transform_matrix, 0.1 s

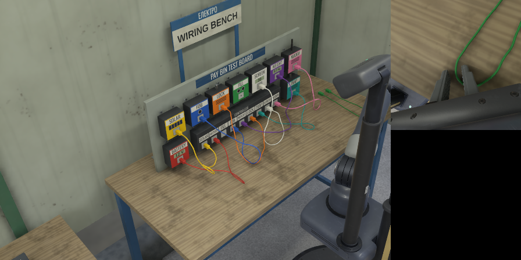R 317 -475 18, 38 33 -87, 67 -74 1, 24. Base. Camera -602 1150 1242, 67 -46 -58, -62 -78 -8
matrix: 0.640 0.669 0.377 0.317 0.582 -0.743 0.330 -0.475 0.501 0.008 -0.865 0.018; gripper: 0.024
base: 0.000 0.000 0.000

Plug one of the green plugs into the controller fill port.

gripper: 0.031
